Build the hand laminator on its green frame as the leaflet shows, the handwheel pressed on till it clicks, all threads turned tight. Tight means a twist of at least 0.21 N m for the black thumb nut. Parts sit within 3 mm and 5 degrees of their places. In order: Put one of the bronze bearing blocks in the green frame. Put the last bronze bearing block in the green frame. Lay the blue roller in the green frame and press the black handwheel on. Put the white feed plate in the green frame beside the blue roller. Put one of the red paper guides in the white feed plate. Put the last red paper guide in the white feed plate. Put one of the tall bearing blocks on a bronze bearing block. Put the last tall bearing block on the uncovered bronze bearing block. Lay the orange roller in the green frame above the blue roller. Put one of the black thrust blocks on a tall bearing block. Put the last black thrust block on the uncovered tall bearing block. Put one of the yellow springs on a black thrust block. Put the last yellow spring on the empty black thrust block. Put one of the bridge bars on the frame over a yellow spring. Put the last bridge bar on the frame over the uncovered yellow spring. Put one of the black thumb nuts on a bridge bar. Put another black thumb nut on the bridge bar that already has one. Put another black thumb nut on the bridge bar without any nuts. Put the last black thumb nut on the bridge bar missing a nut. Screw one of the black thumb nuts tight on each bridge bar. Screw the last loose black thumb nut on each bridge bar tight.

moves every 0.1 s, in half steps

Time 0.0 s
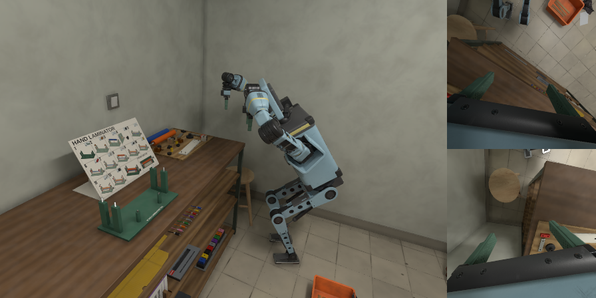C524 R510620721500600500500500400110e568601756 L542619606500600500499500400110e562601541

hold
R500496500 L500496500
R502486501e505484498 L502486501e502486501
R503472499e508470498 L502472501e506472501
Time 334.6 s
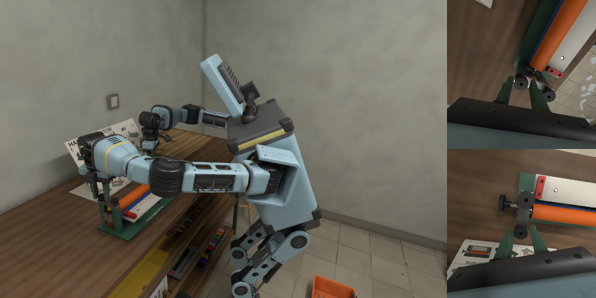C524 R424639514499600500498500400034e460597581 L395640446500600500598500483034e464593410

R500500500500440500466 L500498500500440500466
R500502500500488500500 L501500498500488500500
R500500500500536500500 L501500498500536500500
R501500498500576500500 L501500498500576500500
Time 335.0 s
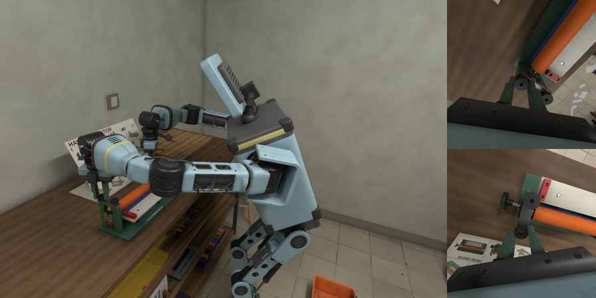C524 R424640514499600500503500400026e460597581 L395640446499600500599501488026e464593411

R501500498500600500500 L501500498500602500500e497500501
R501500498500610500500 L501500498500612500500
R501500498500612500500 L501500498498612499500
R501500498498612499500e500490500 L501500498498612499500e502498501
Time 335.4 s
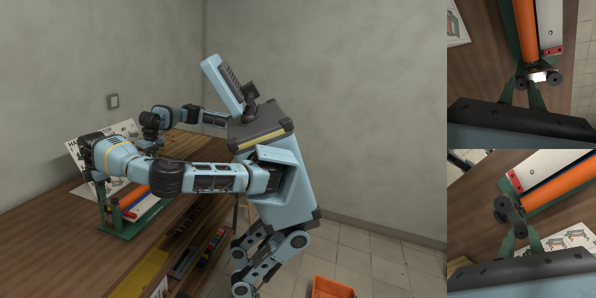C524 R424640515499600501430500429026e460596581 L395640446499600500560501420026e464594410

R499500497498614499500 L501500498498612499500
R499500497498614499500 L501500498497614501500
R500500496500612500500 L501500498497614501500
R500500496500612500500 L501500498498612499500e502496501
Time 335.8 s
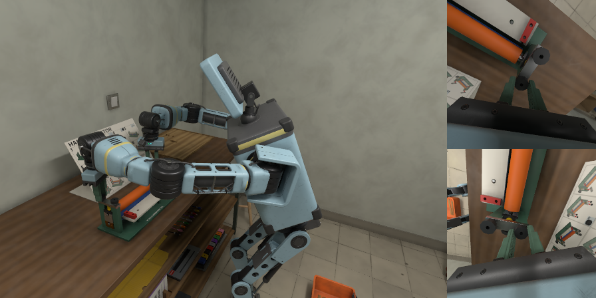C524 R424640515500600501400500494026e460595581 L395640446499600501490500400026e464595410

R499500497497614501500 L501500498498612499500
R497500496497614501500 L501500498498612499500
R497500496497612501500 L501500498497612501500
R497500496497612501500 L502500496497612501500
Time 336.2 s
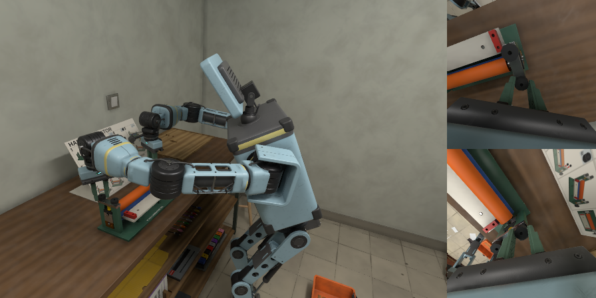C524 R424640515500600501436499577026e460594581 L395640446499600501414500449026e464595411

R497500496497612501500e503488499 L502500496497612501500e499494497
R497500496497612501500 L502500496497614501500
R496500498499614502500 L501500498497612501500
R496500498499614502500 L501500498497612501500
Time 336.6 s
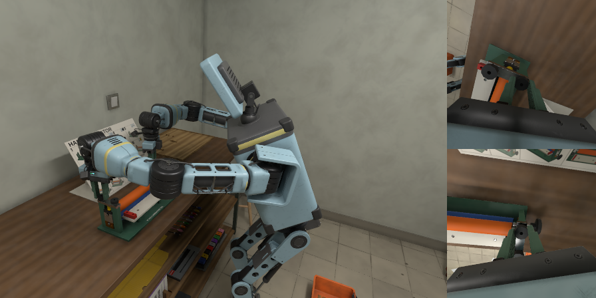C524 R424640514500600501515499599026e460592581 L395640446499600500404499529026e464595411

R496500498499612502500 L501500498497612501500
R496500498499612502500 L502500496500614500500e499498497
R496500498499614502500e504486502 L500500496500612500500
R496500498499614502500 L499500497498612499500
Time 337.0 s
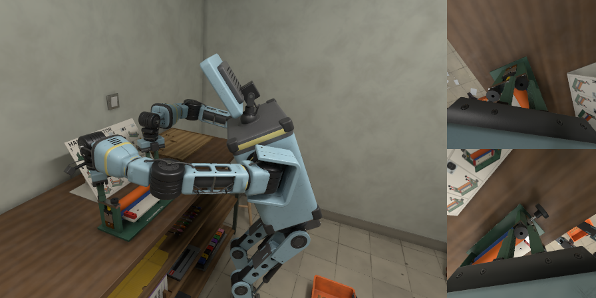C524 R424640514500600501584499555026e461590581 L395640446499600500458499591026e464595410

R498500499499608502500 L499500497498608499500
R498500499499588502500 L499500497498590499500
R498500499499564502500 L499500497497564501500
R498500499499536502500 L499500497499534502500
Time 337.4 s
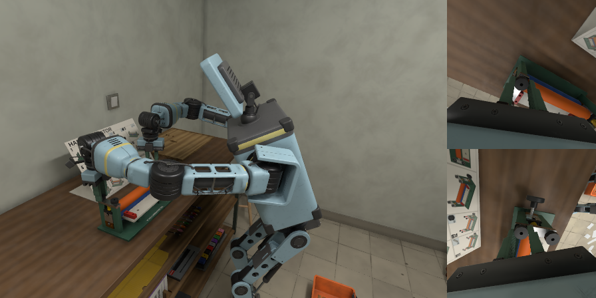C524 R424640514500600501600500500026e461588581 L395640446500600500515500599026e464596411

hold
hold
R498500499499478502510 L499500497500478500510
R498500499499454502508 L501500498500454500508e501490498
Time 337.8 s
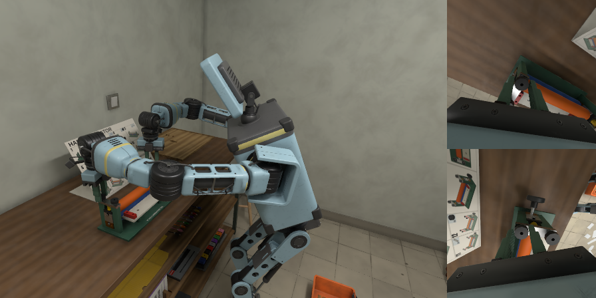C524 R424640514500600500600500508036e461589581 L395640446499600501507499600036e464596410

R500500500499428502500 L501500498500426500500
R500500500502408501500 L500498500500406500500
R499500502502398501500 L499500502500398500500
R500502500500396500500 L499502502500398500500
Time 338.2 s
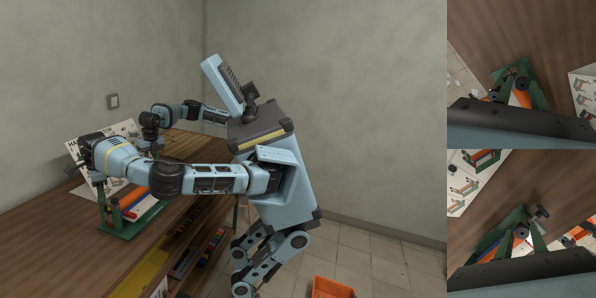C524 R423640514499600500572500569034e461590581 L395640446499600500442500582034e464595410

R500500500500396500500 L500502500500396500500e500496500
R500500500500396500500e501502503 L500500500500396500500
R500500500502396501500 L500498500500396500500
R500498500502396501500 L502498501502396501500
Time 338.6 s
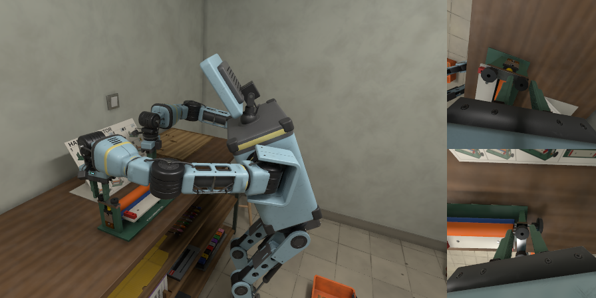C524 R424640514499600501503499600034e460591581 L395640446499600500402499518034e464595411

R500502500500396500500 L500502500502396501500
R500500500500396500500 L498500499500396500500e502498501
R500500500500396500500 L500500500501396498500
R500500500500396500500 L502500501500396500500
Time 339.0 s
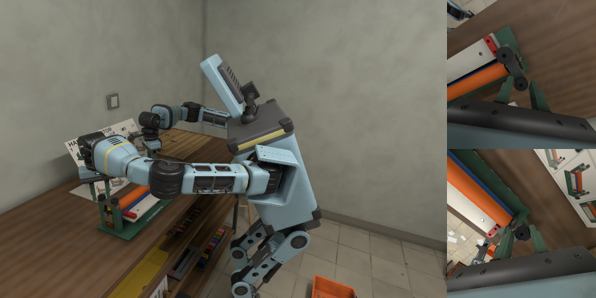C524 R424640514500600500432499574034e460593581 L395640446500600500417500444034e464595410

R500500500500396500500 L500500500500396500500e502494501
R500500500500396500500 L500500500502396501500
R500500500500396500500 L500498500502396501500
R500502500502396501500 L500502500500396500500
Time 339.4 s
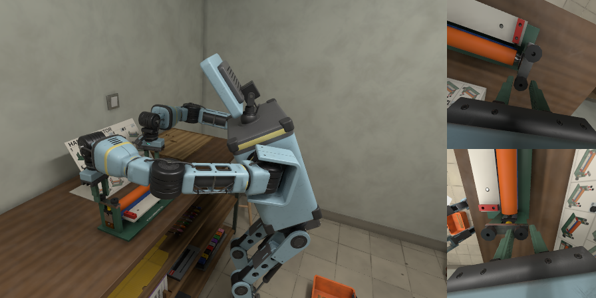C524 R424640514500600500400500505034e460595581 L395640446499600500480500402034e464595410

R500500500502396501500 L500500500500396500500e499494502
R500500500500396500500 L500500500502396501500
R500500500500396500500 L500500500502396501500
R500498500500396500500 L500498500502396501500e501498498
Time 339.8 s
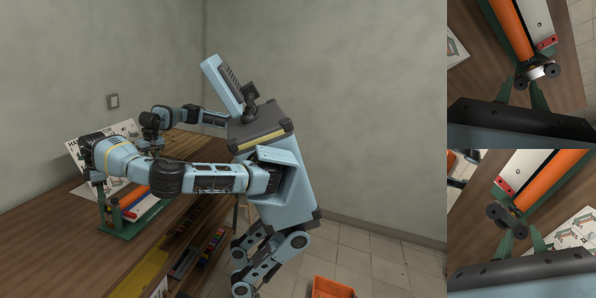C524 R424640514499600500425500434034e460596581 L395641446499600500554500416034e464594410

R500500500500396500500 L500500500500396500500
R500500500500396500500 L500500500500396500500
R500502500502396501500 L500502500502396501500e501494498
R500500500502400501500 L500500500502400501500
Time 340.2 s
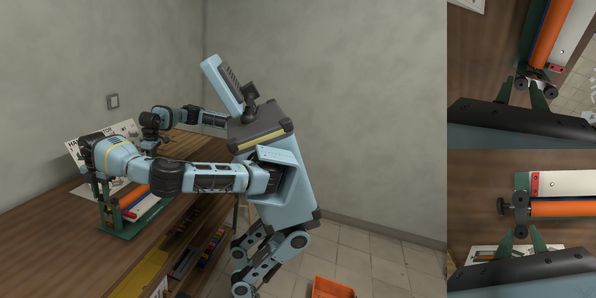C524 R423640514499600501492500400034e460597581 L395640446499600500597501477034e464594410

R501500498500418500500 L500498500500418500500
R500500500500444500466 L500500500501444498466
R500500500500490500500e499492497 L500500500500490500500
R500500500500536500500 L500500500500532500500
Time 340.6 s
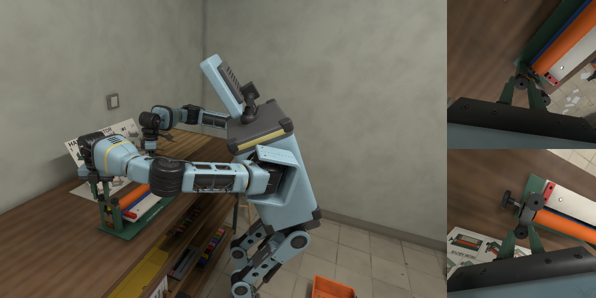C524 R424640514499600500518501402026e460597581 L395640446500600500600501503027e464593410

R501500498500572500500 L500502500500568500500e500500500
R501500498500596500500 L500502500500592500500
R501500498498606499500 L502502501500600500500
R501500498498608499500 L502502501500600500500e501498498
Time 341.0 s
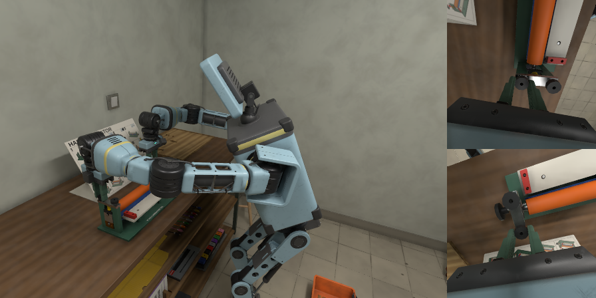C524 R424640515500600501450500413026e460596581 L395640446499600500581501442026e464594411

R499500497498608499500 L502502501500602500500
R499500497498608499500 L502502501500602500500
R499500497499608502500 L503502499498602499500
R499500497499608502500 L503502499498600499500
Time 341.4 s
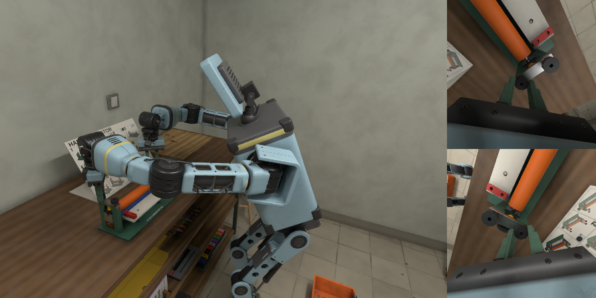C524 R424640515500600501403500475026e460595581 L395640446499600500519501402026e464594411

R499500497497608501500 L503502499498600499500e500498500
R499500497497608501500 L504502497498602499500
R497500496499608502500e502490501 L504502497498602499500
R497500496499608502500 L504502497498600499500
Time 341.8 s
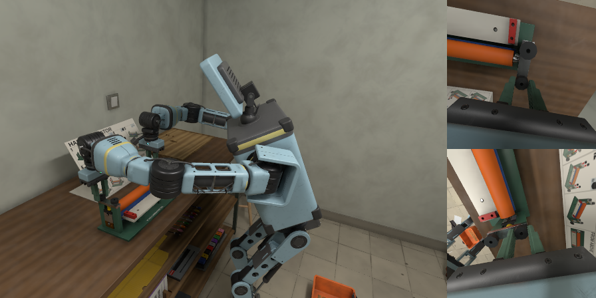C524 R424640515500600501415499552026e460594581 L395640446499600501447500415026e464595411

R497500496499608502500 L504502497497600501500
R497500496499608502500 L502502496497602501500e501496498
R497500496499608502500 L502502496497602501500
R497500496499608502500 L502502496497600501500
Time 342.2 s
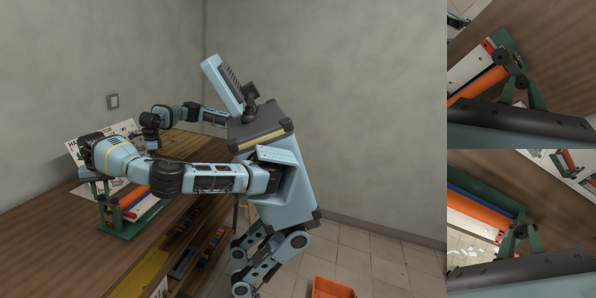C524 R424640514500600501477499597026e460593581 L395640446500600501403500474026e464595411

R496500498499608502500 L503502495497600501500
R496500498499604502500e501488498 L501502494497598501500
R496500498499586502500 L500502496497580501500
R496500498499566502500 L500502496497562501500
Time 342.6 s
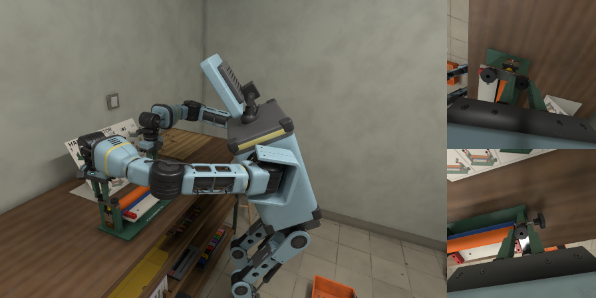C524 R424640514500600501544499590026e460591581 L395640446500600501407500538026e464596411

R496500498499556502500 L500500496497552501500e501494498
R496500498499552502500 L500500496499550502500
R496500498499552502500 L500500496500550500500
R496500498499552502500 L500502496500552500500
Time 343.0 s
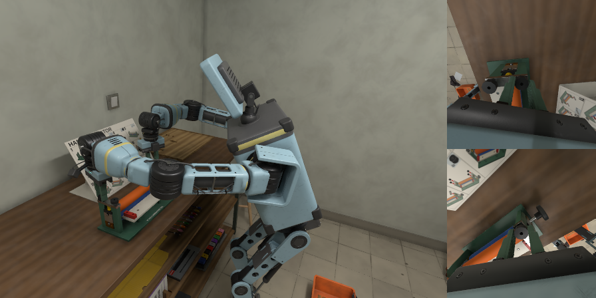C524 R424640514500600501575499566026e461591581 L395640446500600500428499570026e464595411

R498500499499552502500 L500502496500552500500
R498500499499552502500 L498502495499550502500
R498500499499552502500 L497502496499550502500
R498500499499548502500 L497500496499548502500e501496498
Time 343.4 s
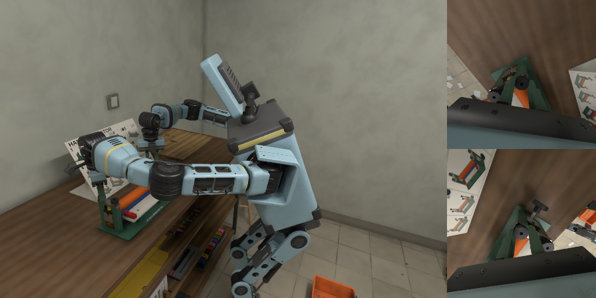C524 R424640514500600501594500533026e461590581 L395641446500600501458499591026e464596410

R498500499499530502500 L497500496498532499500
hold
L497500496499504502500
hold
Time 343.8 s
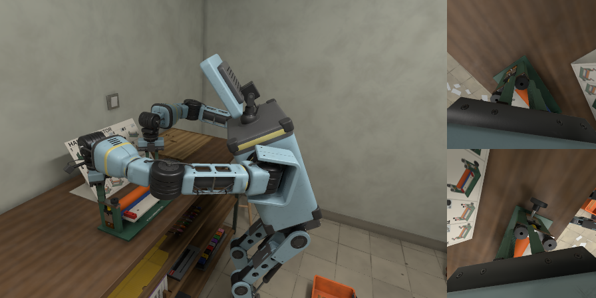C524 R424640514500600501597500524026e461590581 L395641446500600500467499594026e464595411

hold
R498500499499512502500
R498500499499526502500
R498500499499532502500e502490501
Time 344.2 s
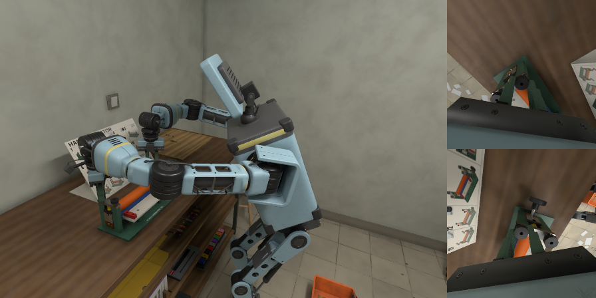C524 R424640514500600500599500513026e461590581 L395641446500600500467499595026e464595410

R498500499499532502500
R498500499499520502500
hold
hold
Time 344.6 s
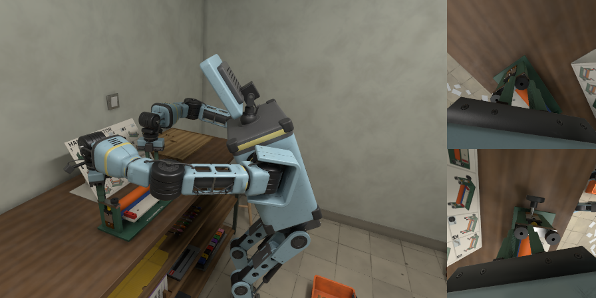C524 R424640514500600500600500501026e461588581 L395641446500600500468499595026e464596410

R498500499500484500510
R498500499500464500507
R498500499499440502500
R500500500499426502500
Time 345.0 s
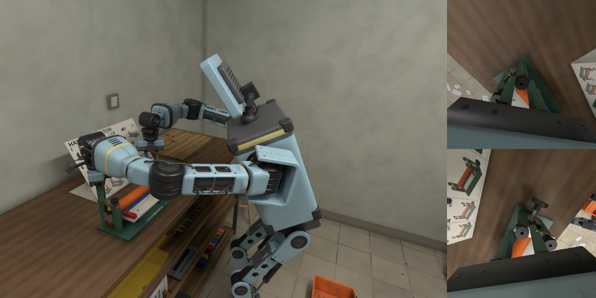C524 R424640514499600500594501533033e461589581 L395641446500600500468499595026e464596410

R500500500500436500500
R500500500502452501500
R500500500502474501500
R500500500500492500500
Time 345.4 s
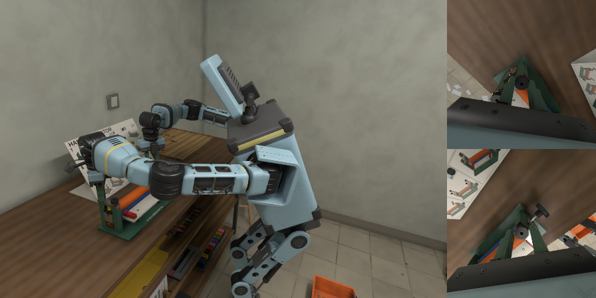C524 R424640514499600501581500559033e461590581 L395641446500600500468499595026e464596410

hold
R498502499500500500467
hold
hold
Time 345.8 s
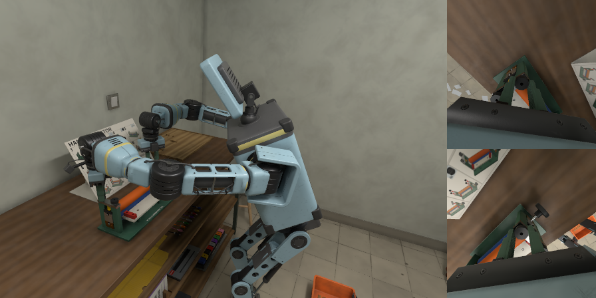C524 R424640514499600501580500559026e461590581 L395641446499600500468500595026e464596410

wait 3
R498500499500504500500
R499500497500522500500
R499500497500538500500
R499500497500530500500
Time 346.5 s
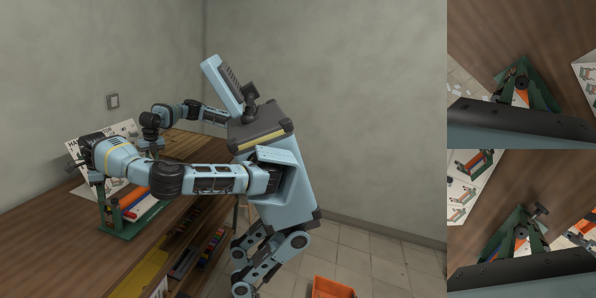C524 R424640514499600501588500548026e461590581 L395641446499600500468500595026e464596410

hold
R499500497500504500500
hold
R499500497500504500500
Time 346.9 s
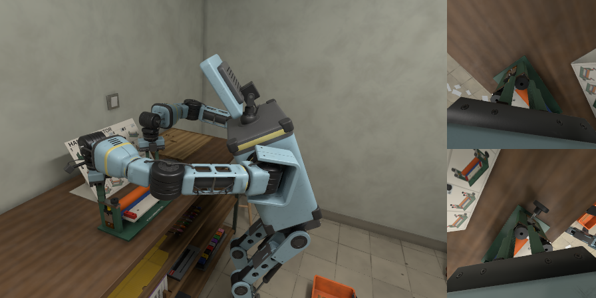C524 R424640514499600501590500543026e461590581 L395641446499600500468500595026e464596410

R499500497500514500500
R499500497500522500500
R499500497498518499500
hold
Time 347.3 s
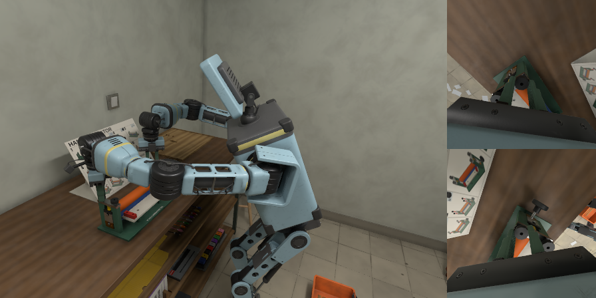C524 R424640514499600501594500534026e461590581 L395641446499600500468500595026e464596410

hold
R499500497500502500510 L499500497500500500510
hold
hold
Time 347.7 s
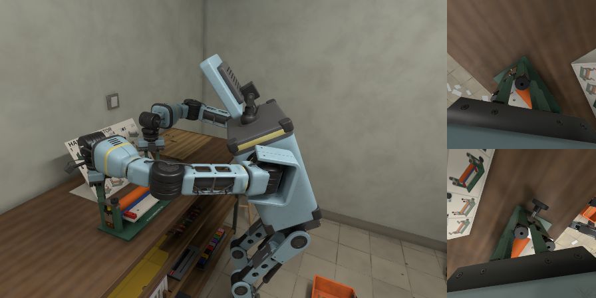C524 R424640514499600501594500533035e461590581 L395641446500600500468500595035e464596410

L498500499
hold
hold
hold
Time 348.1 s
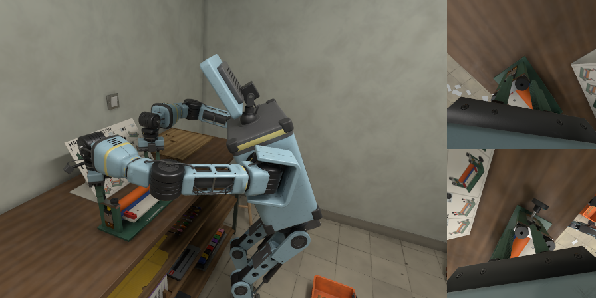C524 R424640514499600501595500532036e461590581 L395641446499600500468499595036e464596410

R500486500500498500500 L500484500500496500500
R500470500500492500500 L503470499500488500500
R503468499500464500500 L505468498500462500500
R508480498500434500500 L508478498500432500500e506486494
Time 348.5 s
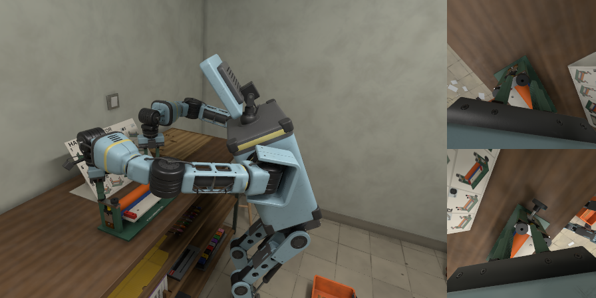C524 R424635514499600501590500543036e461588581 L396636446499600500456500590036e464594411

R509490496500418500500 L508490498500416500500e504486493
R508496498500412500500 L509496496500412500500
R508500498500412500500 L509500496500410500500
R508498498499412502500 L509498496500408500500
